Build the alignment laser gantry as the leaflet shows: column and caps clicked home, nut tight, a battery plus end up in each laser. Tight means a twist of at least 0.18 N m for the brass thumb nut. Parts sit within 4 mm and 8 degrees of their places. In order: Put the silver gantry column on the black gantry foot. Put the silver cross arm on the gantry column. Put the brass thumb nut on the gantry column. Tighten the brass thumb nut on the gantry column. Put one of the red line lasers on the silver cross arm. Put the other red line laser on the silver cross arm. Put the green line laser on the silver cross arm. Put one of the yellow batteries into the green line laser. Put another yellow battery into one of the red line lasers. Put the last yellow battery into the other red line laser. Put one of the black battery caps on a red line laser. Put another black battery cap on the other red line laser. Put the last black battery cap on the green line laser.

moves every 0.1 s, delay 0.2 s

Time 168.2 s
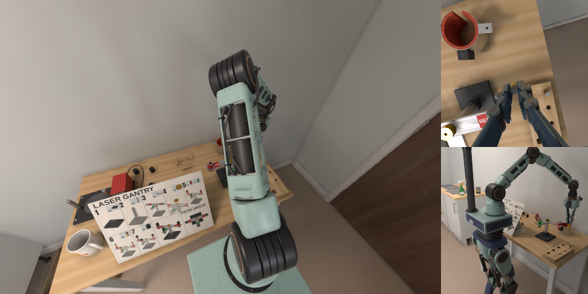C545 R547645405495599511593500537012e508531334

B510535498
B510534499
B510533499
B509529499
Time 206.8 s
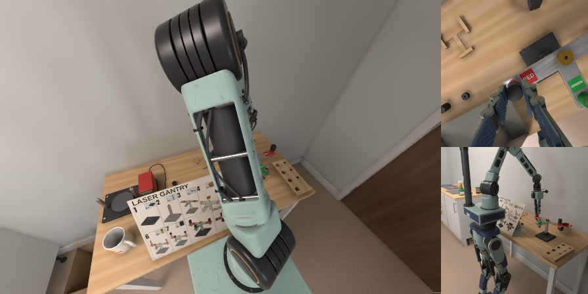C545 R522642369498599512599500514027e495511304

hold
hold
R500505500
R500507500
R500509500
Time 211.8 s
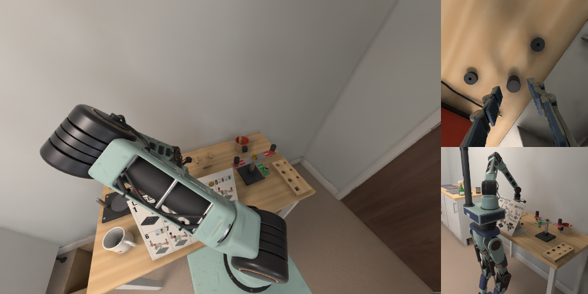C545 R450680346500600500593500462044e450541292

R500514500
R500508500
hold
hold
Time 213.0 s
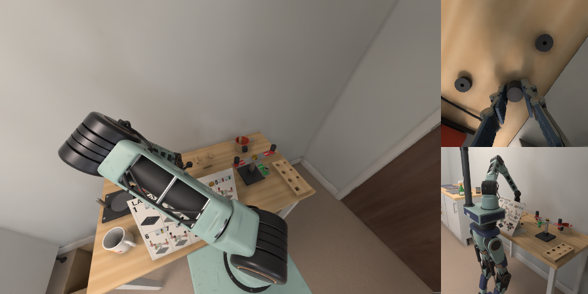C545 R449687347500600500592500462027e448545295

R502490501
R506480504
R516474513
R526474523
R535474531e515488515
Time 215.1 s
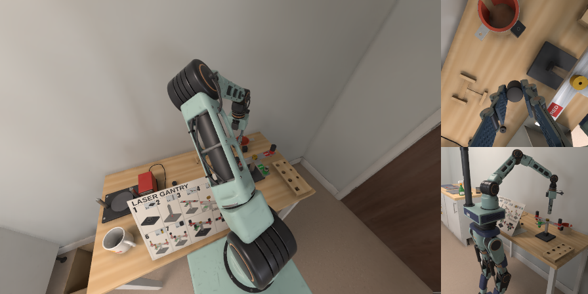C545 R527640399499600500592500462027e490533329

R530487476e509487491
R526490468e508482486
R525491461e508479482
R525492453e509477477
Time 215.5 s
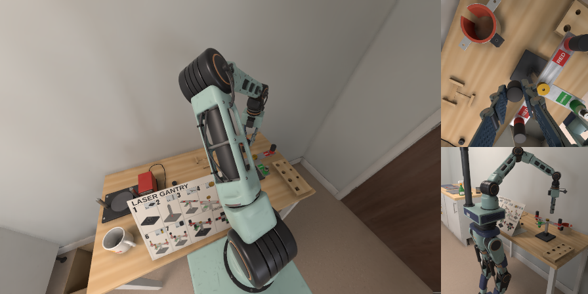C545 R541634392499600500592501462027e495526325

R525494448e511477475
R524498450e512480478
R521501456e511485483
R515507469
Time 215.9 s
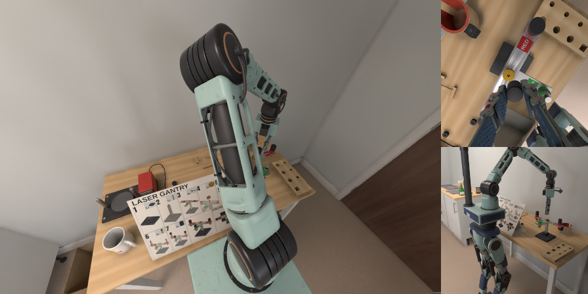C545 R552631371499600501592501462027e500516315

R509510482
R504507492
hold
R500500500
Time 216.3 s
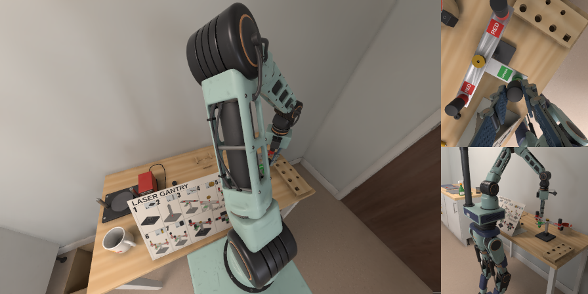C545 R558634359500600500592500462027e503513312

hold
hold
hold
R500501500501500499500
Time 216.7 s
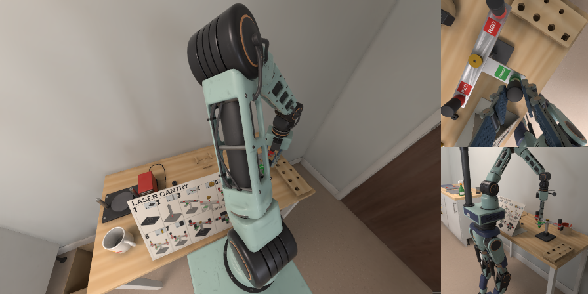C545 R558634358500600500592500462027e503514312

R500503499504500498500
R499505497506500498500
R499505497506500498500
R499505498506500497500
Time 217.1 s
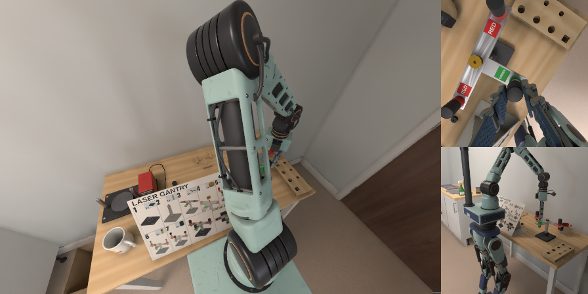C545 R558636358502600505592500462027e504512310

R499504498506500497500
R499504497506500497500
R499505497506500498500
R499505498505500498500
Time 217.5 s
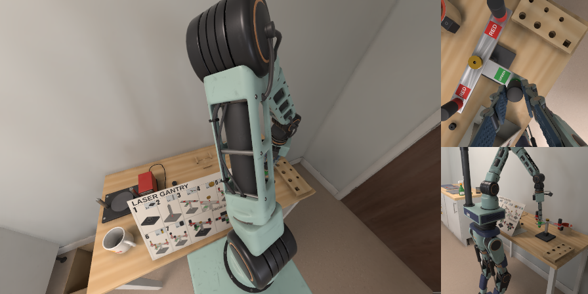C545 R558638357506599514592500462027e505509304

R500503499503500498500
R500502501
R501502502
R501503502498500501500
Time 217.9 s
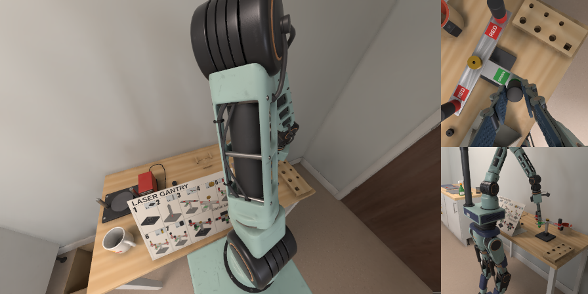C545 R558639357508598519592500462027e507507302

R501502503493499503500
R501502504489500505500
R502503503488500505500
R502503502490500504500
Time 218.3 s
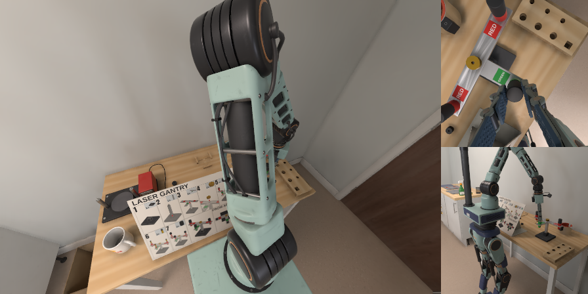C545 R558640358504599509592500462027e505511310

R501503501494500503500
R500504500
R500504500
R500503500501500499500
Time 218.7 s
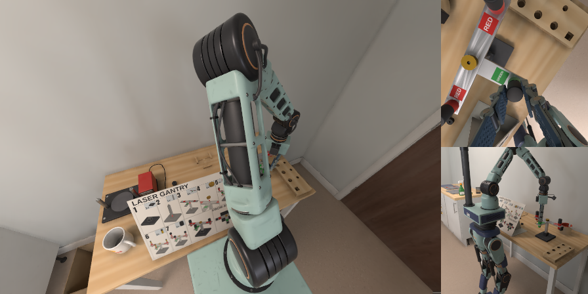C545 R558642358500600499593500462027e504516317

R500503500
R500504500
hold
hold
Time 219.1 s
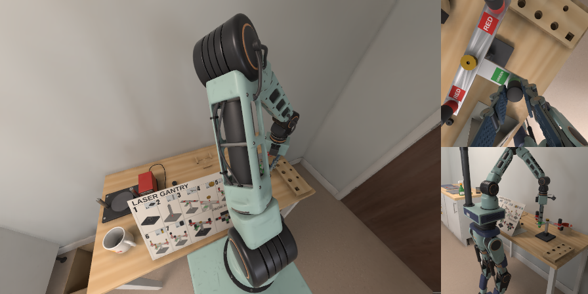C545 R559642358500600500593500462027e504516317

R500508500
R500511500
hold
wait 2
R500511500
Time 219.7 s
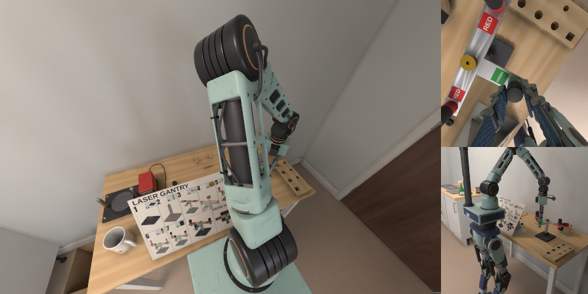C545 R559643359500600500593500462027e505516318

R500512500
hold
hold
hold
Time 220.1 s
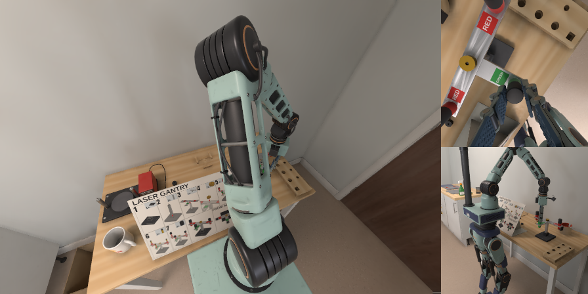C545 R559643359500600500592500462028e505517318

R500505500
R500501500
R500501500
R500501500500500500510
R500501500500500500509
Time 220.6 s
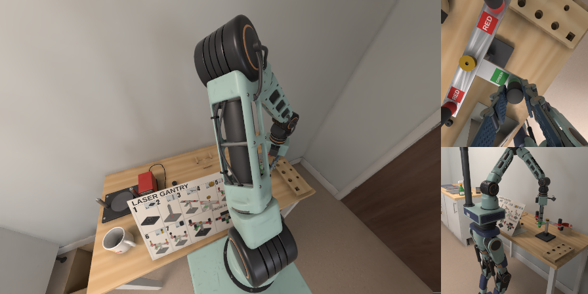C545 R559643358500600500593500462027e505516318

hold
hold
R500498500e497501501
R500490500
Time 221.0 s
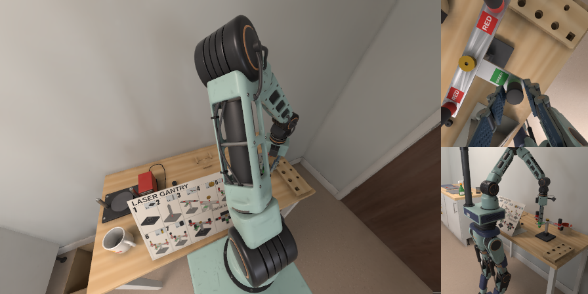C545 R559644358500600500593500462037e505517318

R499483500
R499480499
R500482499
R500490500
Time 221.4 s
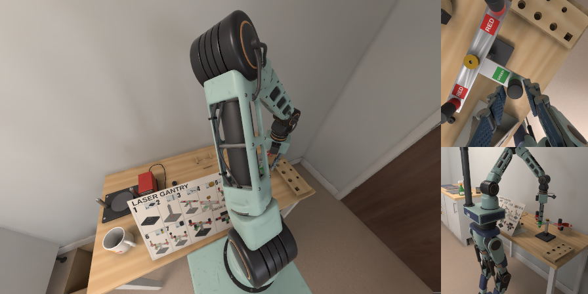C545 R558637358500600500593500462037e503514314

hold
R500500500
R500500500500500500463
hold
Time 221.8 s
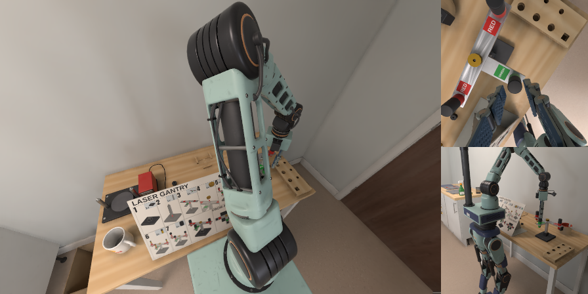C545 R558635358500600500593500462037e503513312

hold
hold
hold
hold
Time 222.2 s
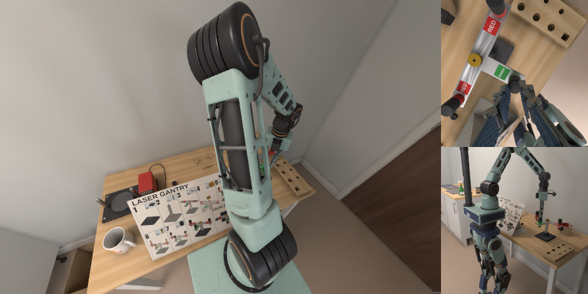C545 R558635358500600500593500462006e503513312

R500501500
R500504500
R500506500
R500507500
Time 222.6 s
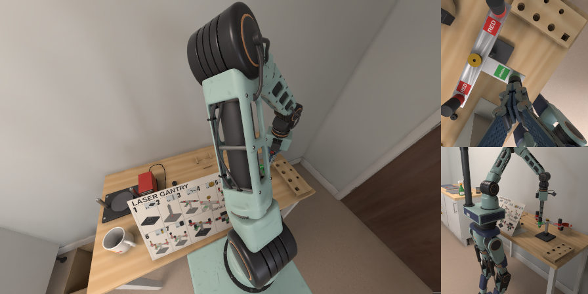C545 R558635358500600500593500462000e503513312

R500506500
hold
hold
R500506500
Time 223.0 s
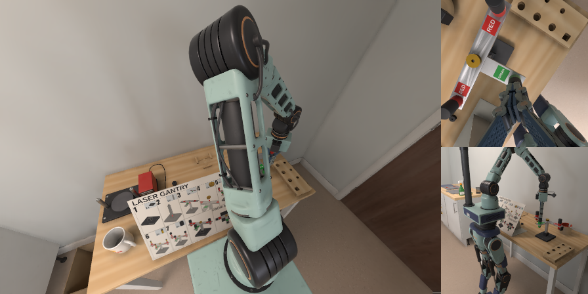C545 R558637358500600500593500462000e504514314

R500508500
R500510500
R500512500
R500514500
R500515500
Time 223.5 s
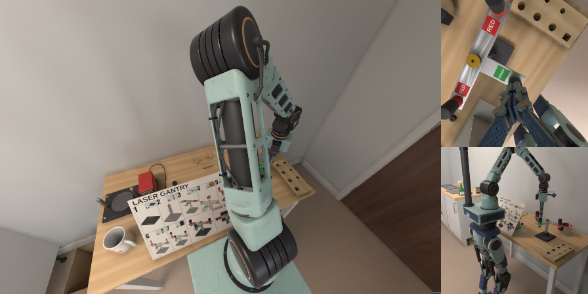C545 R559637359500600500593500462000e504514315

R500516500
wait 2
R500505500
R499492499e496497493
R497475493e495489478
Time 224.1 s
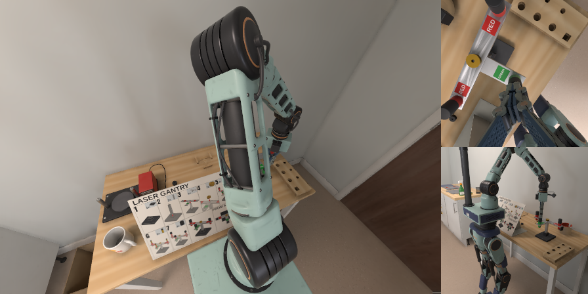C545 R559637358500600500593500462000e504514314

R495459485500500500540e498480462
R493455478500500500540e503475450
R491459475500500501540e512475442
R492469478500500501540e516481450
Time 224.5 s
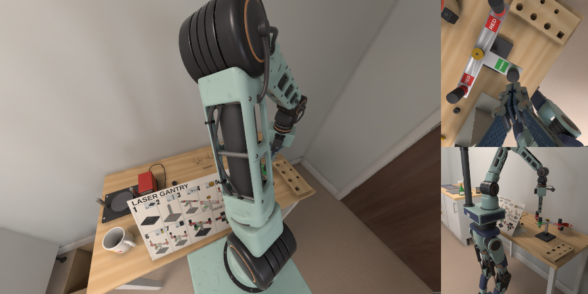C545 R557621352501600501593500462008e503506298

R495480484499500500540e512490466
R497490492499500500540e505496484
R499497497499500500540
R500500499499500500527
